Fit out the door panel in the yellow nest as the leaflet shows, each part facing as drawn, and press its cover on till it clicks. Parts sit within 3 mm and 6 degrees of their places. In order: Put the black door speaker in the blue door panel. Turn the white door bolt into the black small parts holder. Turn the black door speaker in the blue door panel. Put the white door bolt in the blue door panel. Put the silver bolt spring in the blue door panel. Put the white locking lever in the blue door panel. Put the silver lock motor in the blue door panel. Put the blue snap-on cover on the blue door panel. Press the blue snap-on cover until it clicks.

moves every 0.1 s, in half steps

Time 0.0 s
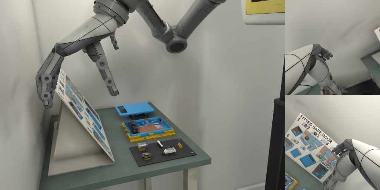C516 R458523491500600500408500460104t509490633i525612635m507613635r489613631e538522547 L469532362500600500592500540104t509510633i525388635m506387635r489387631e556477310

R504498499 L504498499
Ri499500500m500498500
Ri497500500m499479498r500489501
Ri494500500m498453484r499455493
Ri493500499m500441458r499437468
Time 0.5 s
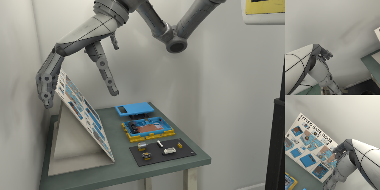C516 R458524491500600500408500460089t509490633i520612635m505577627r488583630e538522547 L469532362500600500592500540104t509510633i525388635m506387635r489387631e556477310

Rm501457454r500445443
Rm502481466r501474449
Rm501496487r501494475
Rm500499493r501499493
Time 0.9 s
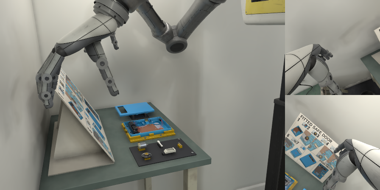C516 R458524491500600500408500460074t509490633i517612634m507547585r489543575e538522547 L469532362500600500592500540104t509510633i525388635m506387635r489387631e556477310

Rm500500495r501501497
hold
Rr500501498 B498502500
B491507500
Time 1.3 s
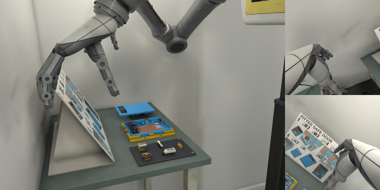C516 R459524491500600500408500460074t509490633i517612634m507547581r489544572e538522547 L470533362500600500592500540104t509510633i525388635m506387635r489387631e556477310

B480514500
B469521500
B461528500
B454533500
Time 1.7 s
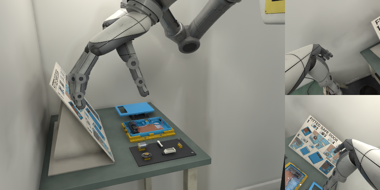C516 R477523487500600500408500460074t509490633i517612634m507547581r489543572e553522544 L487532359500600500592500540104t509510633i525388635m506387635r489387631e571477306

B450535499
B450535499
B452534500
B456531500
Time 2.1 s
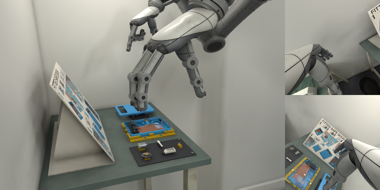C516 R502523482500600500408500461074t509490633i517612634m507547581r489543572e578522539 L513532353500600500592500540104t509510633i525388635m506387635r489387631e596477302

B463526500
B472520500
B483512500
hold
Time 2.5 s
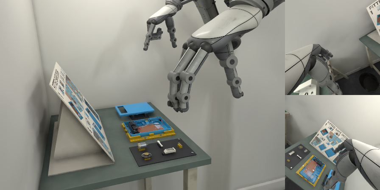C516 R515523479500600500408500461074t509490633i517612634m507547581r489543571e593522536 L526532350500600500592500540104t509510633i525388635m506387635r489387631e611477299

hold
R495502504
hold
hold
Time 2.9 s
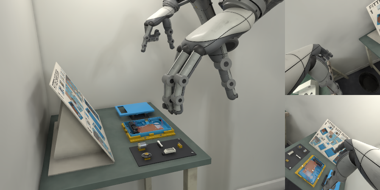C516 R513524480501600500408500461074t509490633i517612634m507547581r489543571e593522536 L524533351500600500592500540104t509510633i525388635m506387635r489387631e611477299

hold
hold
hold
hold
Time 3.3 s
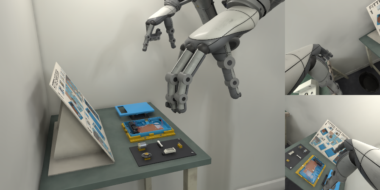C516 R514523480500600500408500461074t509490633i517612634m507547581r489543571e593522536 L525532351500600500592500540104t509510633i525388635m506387635r489387631e611477299

hold
hold
hold
hold
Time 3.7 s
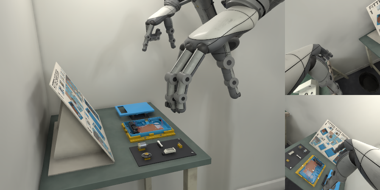C516 R514523480500600500408500461074t509490633i517612634m507547581r489543571e593522536 L525532351500600500592500540104t509510633i525388635m506387635r489387631e611477299

hold
hold
hold
hold
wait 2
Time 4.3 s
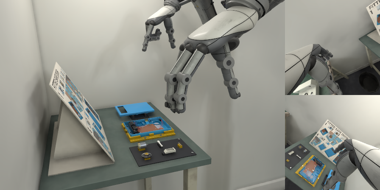C516 R514523480500600500408500461074t509490633i517612634m507547581r489543571e593522536 L525532351500600500592500540104t509510633i525388635m506387635r489387631e611477299

hold
hold
R504504499 L504504499
R504516499e497518497 L504518499e499520503
R504530499e495534498 L504530499e499536503
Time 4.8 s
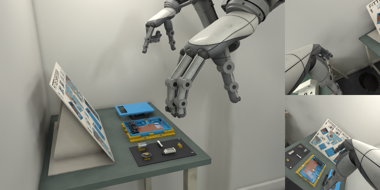C516 R514526480500600500408500461074t509490633i517612634m507547581r489543571e594524536 L525535351500600500592500540104t509510633i525388635m506387635r489387631e611478299

R502534499e493540498 L502534499e497540503
R502526499e493530498 L502526499e497530503
hold
L504500499
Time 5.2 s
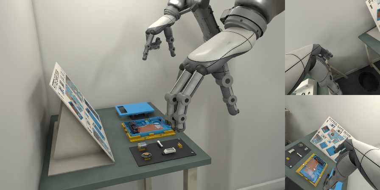C516 R514531480500600500408500461074t509490633i517612634m507547581r489543571e593530536 L525540351500600500592500540104t509510633i525388635m506387635r489387631e611485299

hold
hold
hold
hold
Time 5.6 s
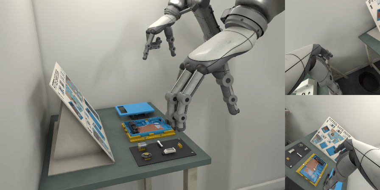C516 R514531480500600500408500461074t509490633i517612634m507547581r489543571e593530536 L525540351500600500592500540104t509510633i525388635m506387635r489387631e611484299

R498504490500504500500t500503501i499497501
R497512480497510499500t501506501i499490502
R494524462496516500500t501509500i499487501
R490536446496522500500t502510500i500487500
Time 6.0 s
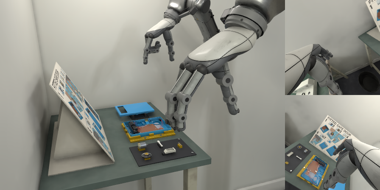C516 R512535474501600498405500469060t510498634i516601636m507547581r489543571e592533532 L525540351500600500592500540104t509510633i525388635m506387635r489387631e611484299

R485546433496526500500t501510500i500489498
R482554425496526500500t502510498i501490494
R483558423494524500500t502510495i500490492
R483558423494524500500t502510491i500490490
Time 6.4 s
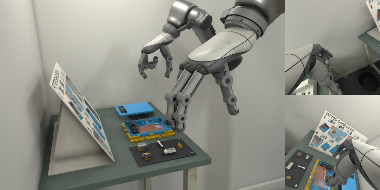C516 R508548458501600493401501488040t512511631i516586628m507547581r489543571e589541518 L525540351500600500592500540104t509510633i525388635m506387635r489387631e611484299

R484558425494526500500t502510490i500491494
R484560425494526502500t502510493i501490497
R484564425494524502500t502510496i501490499
R485566427494524502500t501508499i501489500
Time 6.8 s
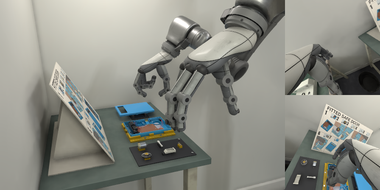C516 R504561442500599489400501507021t515523622i517574624m507547580r489543571e589548501 L525540351500600500592500540104t509510633i525388635m506387635r489387631e611484299

R484566431494526502500i501495500
R485568433494526502500t501504500i501495500
R486572437495526504500t501504500i501496500
R489576442495524504500t501504500i500496500
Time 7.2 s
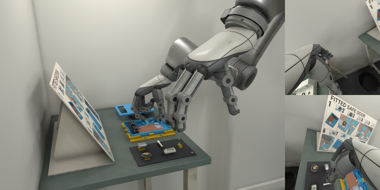C516 R501577427497599485403500526013t516528622i519568624m507547580r489543571e592553485 L525540350500600500592500540104t509510633i525388635m506387635r489387631e611484299

R491574454493522505500t501504500e510508449
R494566468495520504500t501504500e508506460
R498550484496514501500t501504500e505504474
R500532496t500501500i500497499
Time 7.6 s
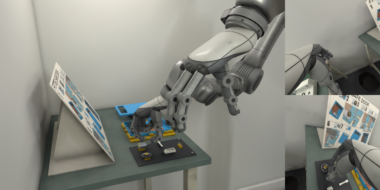C516 R499589421494598483407501537008t517533622i518567624m507547580r489543571e594555476 L525540350500600500592500540104t509510633i525388635m506387635r489387631e611484299

R503514501499502503500t500505499i501493497m500500497r500500498
R503504501t500502500i500500499m500501500r501500500
Ri500502500r500500501
Rr500500501
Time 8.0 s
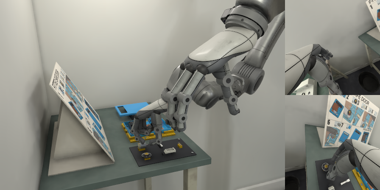C516 R499591421493598483407500538005t517535622i519566623m507547580r490543572e595555476 L525540350500600500592500540104t509510633i525388635m506387635r489387631e611484299

Ri500501501m500500501
hold
R503496501
hold
R503496501
hold
